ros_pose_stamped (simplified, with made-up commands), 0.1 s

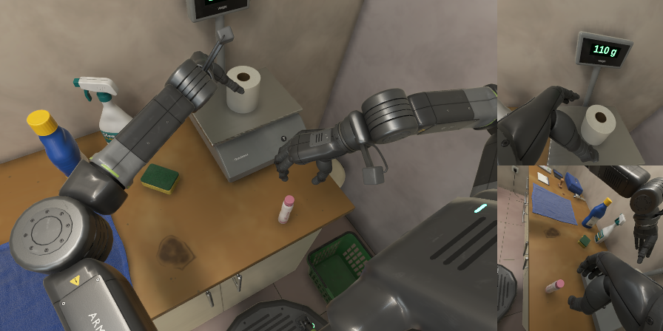R 338 -135 193, 0 -1 -100, 65 76 0, 50, tips 15 15 124, 21 79 125, 4 80 125, -12 80 122, -28 82 109. L 640 -109 250, 15 -70 -69, -98 -18 -3, 96, tips 15 16 121, 21 -106 124, 4 -110 123, -13 -111 120, -28 -108 100. Camera 112 154 738, 46 -31 -83, -50 -86 5
right_pose: {position: {x: 0.3376, y: -0.1346, z: 0.1932}, orientation: {x: 0.347, y: 0.938, z: -0.003, w: 0.000}}
right_gripper: {position: 0.0495}
right_thumb: {thumb_x: 0.0152, thumb_y: 0.0147, thumb_z: 0.1240}
right_index: {index_x: 0.0210, index_y: 0.0790, index_z: 0.1251}
right_middle: {middle_x: 0.0041, middle_y: 0.0795, middle_z: 0.1253}
right_ring: {ring_x: -0.0124, ring_y: 0.0801, ring_z: 0.1217}
right_little: {little_x: -0.0275, little_y: 0.0821, little_z: 0.1092}
left_pose: {position: {x: 0.6404, y: -0.1095, z: 0.2499}, orientation: {x: 0.703, y: -0.594, z: 0.308, w: 0.241}}
left_gripper: {position: 0.0960}
left_thumb: {thumb_x: 0.0148, thumb_y: 0.0160, thumb_z: 0.1210}
left_index: {index_x: 0.0205, index_y: -0.1059, index_z: 0.1240}
left_middle: {middle_x: 0.0036, middle_y: -0.1098, middle_z: 0.1231}
left_ring: {ring_x: -0.0128, ring_y: -0.1108, ring_z: 0.1196}
left_little: {little_x: -0.0284, little_y: -0.1075, little_z: 0.1002}

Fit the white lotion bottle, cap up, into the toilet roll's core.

right_pose: {position: {x: 0.3328, y: -0.1185, z: 0.1663}, orientation: {x: 0.283, y: 0.959, z: -0.001, w: -0.002}}
right_gripper: {position: 0.0497}
right_thumb: {thumb_x: 0.0146, thumb_y: 0.0144, thumb_z: 0.1238}
right_index: {index_x: 0.0210, index_y: 0.0792, index_z: 0.1252}
right_middle: {middle_x: 0.0040, middle_y: 0.0795, middle_z: 0.1254}
right_ring: {ring_x: -0.0125, ring_y: 0.0799, ring_z: 0.1217}
right_little: {little_x: -0.0274, little_y: 0.0823, little_z: 0.1093}
left_pose: {position: {x: 0.6174, y: -0.0648, z: 0.2483}, orientation: {x: 0.703, y: -0.595, z: 0.305, w: 0.243}}
left_thumb: {thumb_x: 0.0148, thumb_y: 0.0165, thumb_z: 0.1207}
left_index: {index_x: 0.0207, index_y: -0.1096, index_z: 0.1211}
left_middle: {middle_x: 0.0036, middle_y: -0.1098, middle_z: 0.1230}
left_ring: {ring_x: -0.0128, ring_y: -0.1110, ring_z: 0.1195}
left_little: {little_x: -0.0279, little_y: -0.1070, little_z: 0.1002}
